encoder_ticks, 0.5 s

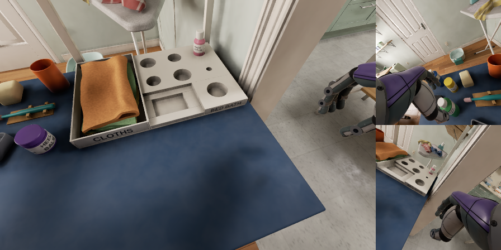R joints 113 87 -61 144 81 -71 39, 405 -228 122, 0 0 -100, 94 35 0, 34, tips 15 22 124, 21 71 126, 4 71 125, -12 72 122. L joints 102 122 -60 120 75 -69 56, 334 563 146, 0 0 -100, -64 -76 0, 64, tips 14 -7 124, 24 -86 125, 6 -86 126, -10 -40 66. Torso joints 266. Base. Head 8 56. Camera 198 10 356, 55 8 -83, 14 -99 0
3338,3038,1359,3683,2964,1244,2493,34,15,22,124,21,71,126,4,71,125,-12,72,122,3209,3439,1364,3411,2905,1263,2688,64,14,-7,124,24,-86,125,6,-86,126,-10,-40,66,266,0,0,2048,2138,2685

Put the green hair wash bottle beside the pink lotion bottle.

3339,3037,1359,3683,2964,1243,2494,34,15,22,125,21,71,126,4,72,126,-12,71,122,3204,3449,1279,3404,2861,1337,2708,64,15,-7,124,24,-87,125,6,-86,126,-10,-41,65,266,0,0,2048,2138,2684
